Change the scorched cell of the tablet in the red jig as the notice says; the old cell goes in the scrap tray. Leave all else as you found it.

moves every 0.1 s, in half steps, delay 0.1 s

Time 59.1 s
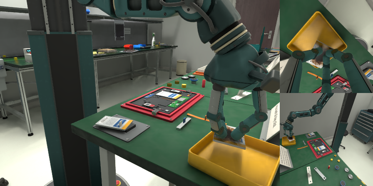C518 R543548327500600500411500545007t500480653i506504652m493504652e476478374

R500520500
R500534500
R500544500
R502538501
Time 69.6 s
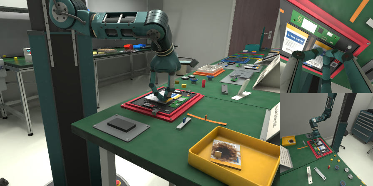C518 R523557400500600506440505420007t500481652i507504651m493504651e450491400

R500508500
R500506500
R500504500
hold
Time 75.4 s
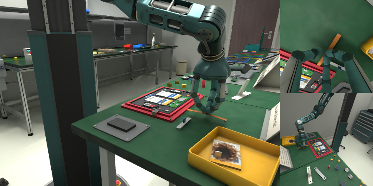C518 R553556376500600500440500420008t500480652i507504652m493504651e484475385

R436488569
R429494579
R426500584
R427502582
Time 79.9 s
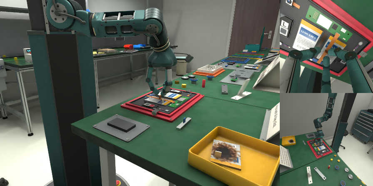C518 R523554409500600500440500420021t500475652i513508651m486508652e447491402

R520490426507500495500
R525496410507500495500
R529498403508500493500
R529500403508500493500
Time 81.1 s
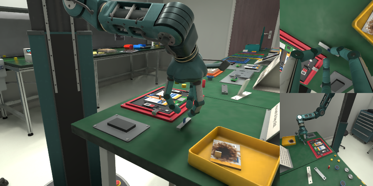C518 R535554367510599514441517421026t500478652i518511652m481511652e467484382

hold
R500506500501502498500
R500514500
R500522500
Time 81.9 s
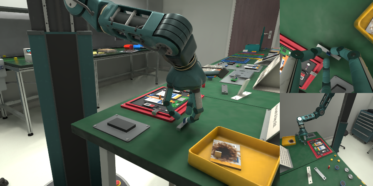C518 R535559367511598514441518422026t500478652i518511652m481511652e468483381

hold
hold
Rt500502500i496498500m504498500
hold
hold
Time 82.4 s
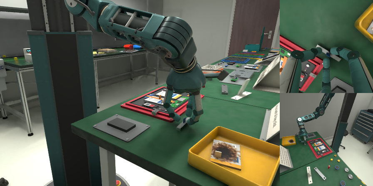C518 R535560367511598514441518422024t500479652i517510653m483510653e468483381

Ri496498500m504498500
Ri496498500m504498500
Ri496497500m504498500
Ri495497499m505497499
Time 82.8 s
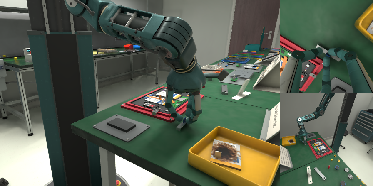C518 R535560367511598514441518422016t500480652i512507653m487507653e468483381

Ri494497498m506497498
Ri494496498m506497498
Ri495497498m506497498
Ri493496497m506497498
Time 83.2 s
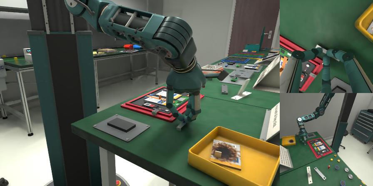C518 R535560367511598514441518422009t500480652i508504652m492505652e468483381

Ri492496496m507496497
R500498500m508496495
R500492500i492495495
R499482502
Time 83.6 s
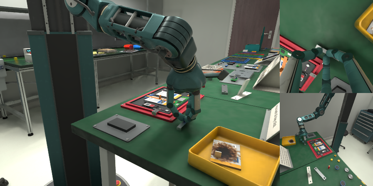C518 R535560367511598514441518422008t500480652i507504652m492504652e468483381

R494470510
R487460527
R475464555
R464476581
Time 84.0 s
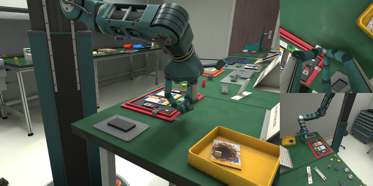C518 R533553371511598514441518422008t500480652i507504652m492504652e464485385

R456488595
R454496598
R456502599
R458504596
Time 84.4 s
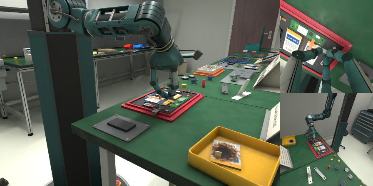C518 R524550392511598514441517421008t500480652i507504652m492504652e450491397

R460508588
R467514573
R476518549
R488518525
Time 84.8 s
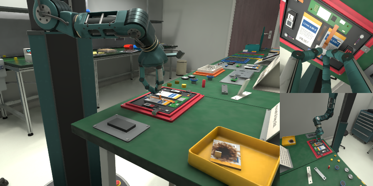C518 R516553410510599514441517421008t500480652i507504652m492504652e437492403

R495514509
hold
hold
hold
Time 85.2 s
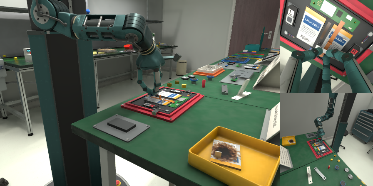C518 R515555411511598514441518422008t500480652i507504652m492504652e435492404

R502502501500502500500
R503506499500504500500
R501506498500504500500
R500506500
R500508500
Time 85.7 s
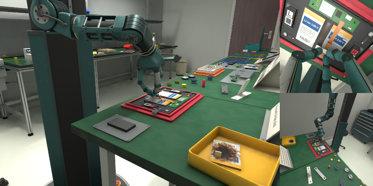C518 R515556411511598514439518423008t500480652i507504652m492504652e435492404

R500508500
R500510500
R500516500
R500522500
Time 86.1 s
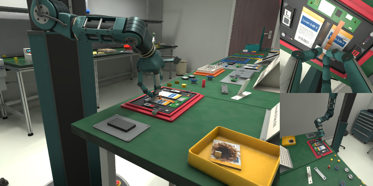C518 R515557411511598514439518423008t500480652i507504651m492504651e435492404

R500524500
hold
R500522500
hold
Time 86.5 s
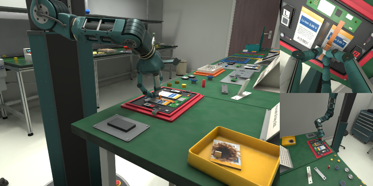C518 R515558411512598514439518423007t500480652i506503650m492504650e435492403

hold
R500510500i496498498m505497498
R500500500
R500494500
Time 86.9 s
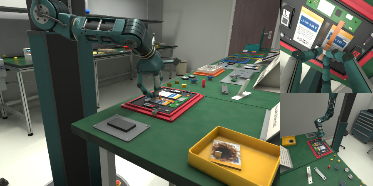C518 R515558411512598514439518423007t500480652i506503650m492505650e435492404

R500492500
hold
R500494500
Rm505497497
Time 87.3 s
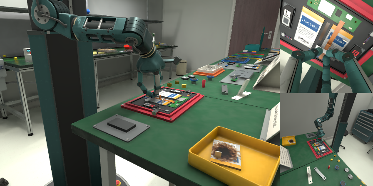C518 R515557411511598514439518423009t500480652i507504651m492505651e435492404

Rm505497498
Ri496498498m504498498
R500498500i499499499m501499499
Ri501500500m500500499
Rt500498500i501501500m499500499
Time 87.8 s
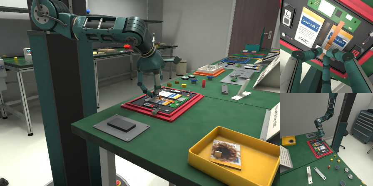C518 R515557411511598514439518423009t500480652i507504651m491505652e435492404

Rt500497500i502501500m499501500
R498492499t500496500i502501500m498501500
R498482499t500494500i507504500m494504500
R498464499t500490500i514508501m487507501
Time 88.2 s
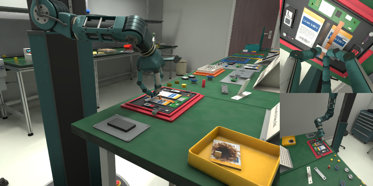C518 R515556411511598514439518423015t500477652i510506651m489506651e435492404

R500448500t500493500i513508501m488507501
R500440500t500498500i510506501m491505501
R500442500t500502500
R500458500
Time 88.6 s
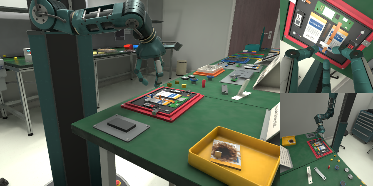C518 R515544411511598514439518423039t500470652i523513652m477513652e434492404

R500474500
R500488500
R500496500
hold
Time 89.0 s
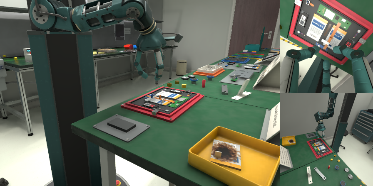C518 R515539411511598514439518423040t500471652i524514652m476514653e434492404

hold
hold
hold
hold
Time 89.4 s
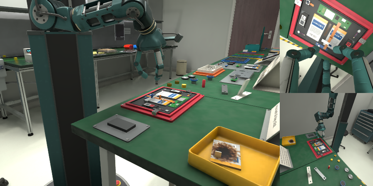C518 R515539411511598514439518423040t500471652i524514652m476514653e434492404

hold
hold
hold
hold
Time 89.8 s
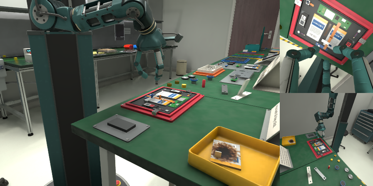C518 R515539411511598514439518423040t500471652i524514652m476514653e434492404

done
